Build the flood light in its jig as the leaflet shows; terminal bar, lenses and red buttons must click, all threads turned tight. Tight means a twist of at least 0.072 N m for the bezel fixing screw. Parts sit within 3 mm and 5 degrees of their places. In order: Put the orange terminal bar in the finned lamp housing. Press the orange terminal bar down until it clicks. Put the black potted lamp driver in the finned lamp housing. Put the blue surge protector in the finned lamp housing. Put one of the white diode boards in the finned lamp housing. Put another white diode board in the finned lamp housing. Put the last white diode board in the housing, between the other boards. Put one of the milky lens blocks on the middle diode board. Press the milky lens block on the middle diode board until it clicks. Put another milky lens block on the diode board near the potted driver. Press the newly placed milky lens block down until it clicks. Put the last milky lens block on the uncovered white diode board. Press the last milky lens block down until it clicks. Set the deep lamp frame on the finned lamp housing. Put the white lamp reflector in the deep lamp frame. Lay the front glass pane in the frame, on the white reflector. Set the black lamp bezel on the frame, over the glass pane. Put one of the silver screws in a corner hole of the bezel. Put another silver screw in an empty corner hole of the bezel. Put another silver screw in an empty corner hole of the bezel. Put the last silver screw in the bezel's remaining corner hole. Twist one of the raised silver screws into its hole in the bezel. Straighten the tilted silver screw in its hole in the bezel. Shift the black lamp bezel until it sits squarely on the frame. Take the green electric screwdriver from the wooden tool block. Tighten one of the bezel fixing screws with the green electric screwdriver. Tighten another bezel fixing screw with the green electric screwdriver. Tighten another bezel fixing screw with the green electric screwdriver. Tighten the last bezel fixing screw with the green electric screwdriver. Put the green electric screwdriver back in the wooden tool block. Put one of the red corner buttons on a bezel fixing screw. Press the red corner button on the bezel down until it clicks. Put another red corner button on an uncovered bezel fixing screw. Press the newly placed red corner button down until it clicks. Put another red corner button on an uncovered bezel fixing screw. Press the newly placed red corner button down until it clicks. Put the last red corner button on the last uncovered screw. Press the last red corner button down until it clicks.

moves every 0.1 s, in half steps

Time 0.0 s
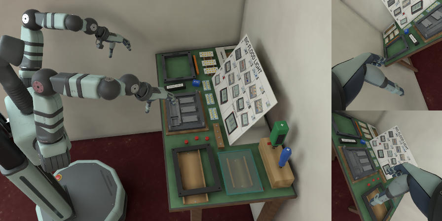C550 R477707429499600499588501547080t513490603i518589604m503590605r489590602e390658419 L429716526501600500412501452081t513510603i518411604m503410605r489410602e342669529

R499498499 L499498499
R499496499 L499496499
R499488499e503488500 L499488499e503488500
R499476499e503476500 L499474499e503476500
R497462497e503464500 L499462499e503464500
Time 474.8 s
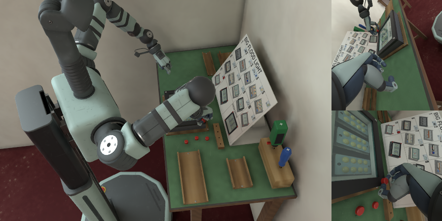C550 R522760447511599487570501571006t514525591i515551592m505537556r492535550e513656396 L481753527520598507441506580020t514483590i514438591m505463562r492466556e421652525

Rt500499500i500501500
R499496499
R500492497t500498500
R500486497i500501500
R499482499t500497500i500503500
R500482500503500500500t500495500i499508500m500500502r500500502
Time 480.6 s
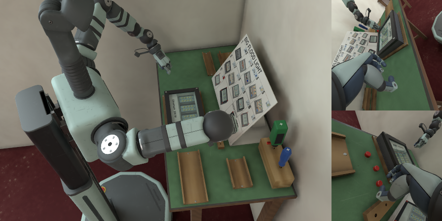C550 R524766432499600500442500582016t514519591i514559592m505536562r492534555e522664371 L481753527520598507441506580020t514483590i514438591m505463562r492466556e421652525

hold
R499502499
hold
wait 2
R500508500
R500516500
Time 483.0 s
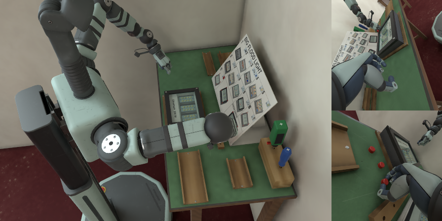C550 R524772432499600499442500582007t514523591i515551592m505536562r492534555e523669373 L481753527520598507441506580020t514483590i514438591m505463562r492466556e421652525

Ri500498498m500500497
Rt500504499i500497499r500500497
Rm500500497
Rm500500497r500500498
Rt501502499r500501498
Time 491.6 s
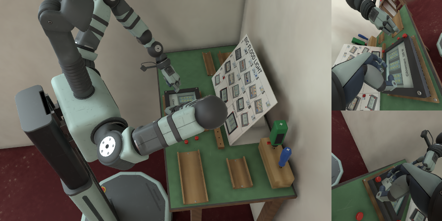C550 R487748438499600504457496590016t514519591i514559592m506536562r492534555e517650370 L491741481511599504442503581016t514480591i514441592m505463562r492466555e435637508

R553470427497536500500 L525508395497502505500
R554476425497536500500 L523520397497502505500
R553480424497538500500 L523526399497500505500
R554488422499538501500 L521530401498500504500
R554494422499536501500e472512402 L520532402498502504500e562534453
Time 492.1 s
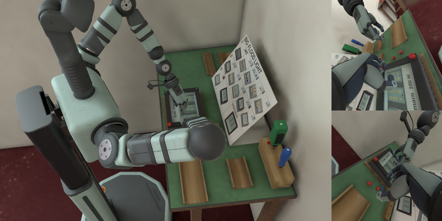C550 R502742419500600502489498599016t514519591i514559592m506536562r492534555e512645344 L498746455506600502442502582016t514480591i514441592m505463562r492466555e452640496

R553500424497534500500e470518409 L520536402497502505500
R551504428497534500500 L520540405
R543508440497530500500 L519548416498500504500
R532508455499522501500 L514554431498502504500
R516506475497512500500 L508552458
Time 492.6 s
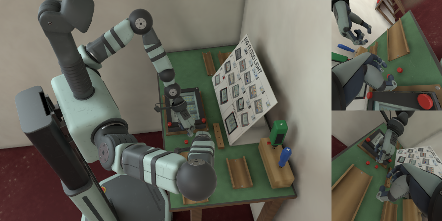C550 R514744402499600501516499599016t514519591i514559592m506536562r492534555e504650324 L503758431501600500443500582016t514480591i514441592m505463562r492466555e466652482

L503546482499500501500
R497498503 L499532496
L497518500
L497508500
hold
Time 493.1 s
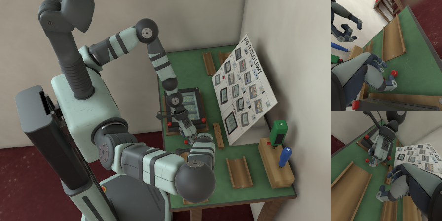C550 R515744402499600500518500598016t514519591i514559592m506536562r492534555e504650324 L504766429500600500443501582016t514480591i514441592m505463562r492466555e469659480

hold
hold
hold
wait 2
R497498503 L497498503
hold
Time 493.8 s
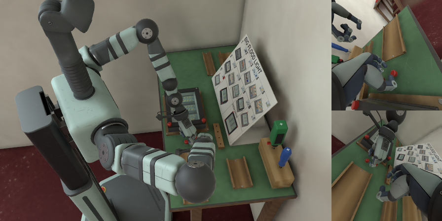C550 R515744402499600500518500598016t514519591i514559592m506536562r492534555e504650324 L504766429500600500443500582016t514480591i514441592m505463562r492466555e469659480

hold
hold
hold
L497508503
L497516505
L496520504
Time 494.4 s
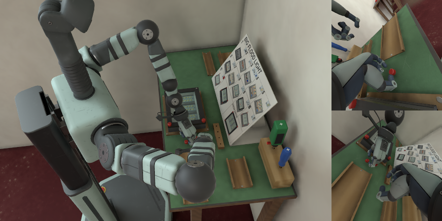C550 R515744402499600500518500598016t514519591i514559592m506536562r492534555e504650324 L504768430500600500443501582016t514480591i514441592m505463562r492466555e469660481

L497518503
L499514501
L497510500
L497506500
L497504500
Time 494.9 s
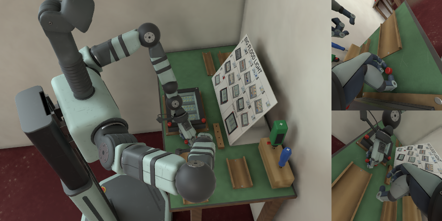C550 R515744402499600500518500598016t514519591i514559592m506536562r492534555e504650324 L504771430500600500443501582016t514480591i514441592m505463562r492466555e470663480

hold
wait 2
Lt500497500i500504500
Lt501495500i501505500
Li501505500
Lt500497500i500505500
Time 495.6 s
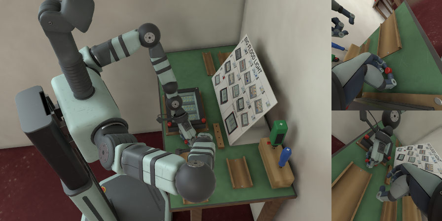C550 R515744402499600500518500598016t514519591i514559592m506536562r492534555e504650324 L503771429500600500443500582009t515476591i515446592m505463562r492466555e471664480

Li500505500
Lt500498500i501505500
Lt500502500i500501500
Lt500499498i500502498m500500499r500500499
Li500502498m500500497r500500497
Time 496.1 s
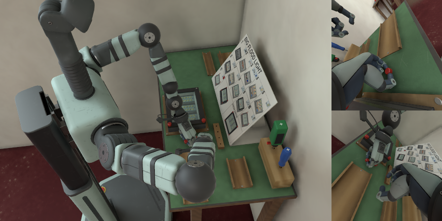C550 R515744402499600500518500598016t514519591i514559592m506536562r492534555e504650324 L503771429500600500443501582007t514476590i515449591m505463562r492466555e470664480

Lt501496499i501504499
Lm500500497
Lm500500497r500500498
Lr500500498
Li500503498m500500498
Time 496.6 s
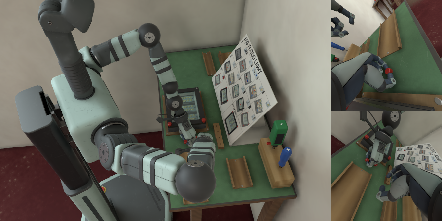C550 R515744402499600500518500598016t514519591i514559592m506536562r492534555e504650324 L503771429500600500443501582006t515475591i515450592m505463557r492466551e470664480

L499496501
L497484503r500499499
L497466503
L494448511
L489432526
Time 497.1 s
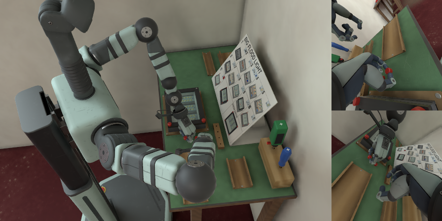C550 R515744402499600500518500598016t514519591i514559592m506536562r492534555e504650324 L503764431500600500443500582006t515475591i515450592m505463556r492465550e469658481

L483430547
L476438569
L471454585
L469466592
L466478594
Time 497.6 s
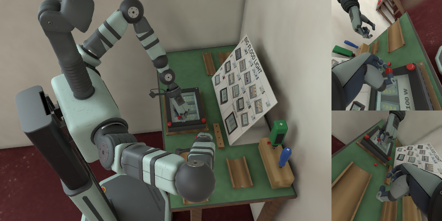C550 R515744402499600500518500598016t514519591i514559592m506536562r492534555e504650324 L497751448501600500443501582006t515475591i515450592m505463556r492465550e457644493

L466484594
L466492597e447496561
L466496597
L466502597
L467506599
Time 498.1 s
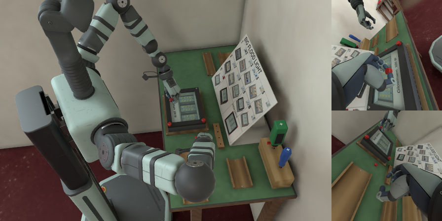C550 R515744402499600500518500598016t514519591i514559592m506536562r492534555e504650324 L488750475501600499443501582006t515475591i515450592m505463556r492465550e443642507

L468510593
L471512588501500499500
L474514574
L480512555
L487512533
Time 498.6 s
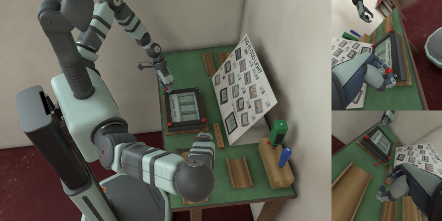C550 R515744402499600500518500598016t514519591i514559592m506536562r492534555e504650324 L482753495501600500443501582006t515475591i515450592m505463556r492465550e435645515

L494512514
L497510503
hold
L500500497
hold
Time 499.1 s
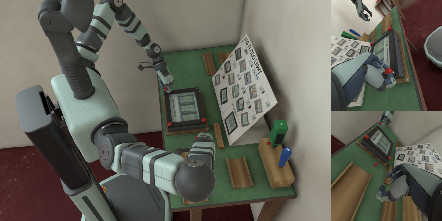C550 R515744402499600500518500598016t514519591i514559592m506536562r492534555e504650324 L482755495501600500443501582006t515475591i515450592m505463556r492465550e435647516

hold
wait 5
L499506499
L499512499
L499510499
L499506501
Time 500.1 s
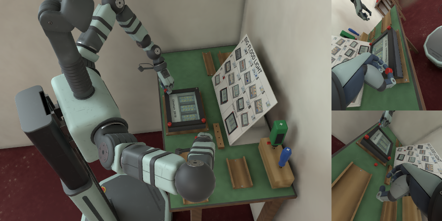C550 R515744402499600500518500598016t514519591i514559592m506536562r492534555e504650324 L482757495501600500443501582006t515475591i515450592m505463556r492465550e436648516

L499504501501500499500t499496498r500500499
L497506500
L499504499
L499504499
hold
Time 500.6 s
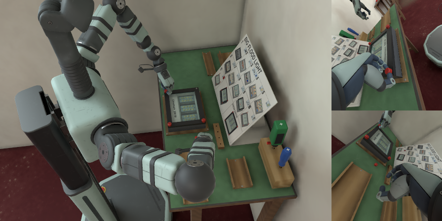C550 R515744402499600500518500598016t514519591i514559592m506536562r492534555e504650324 L482758495501600501443500582006t514475590i515450592m505463556r492465549e436649517

L497502500
L499502499
L499502499
Lt501498499
hold
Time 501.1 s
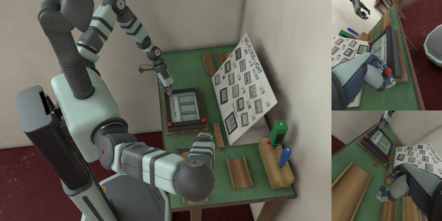C550 R515744402499600500518500598016t514519591i514559592m506536562r492534555e504650324 L482759495501600501443500582006t514475590i515450591m505463556r492465549e437650517

hold
L497492500497500497500
L494484500
L494486500497500497500
hold
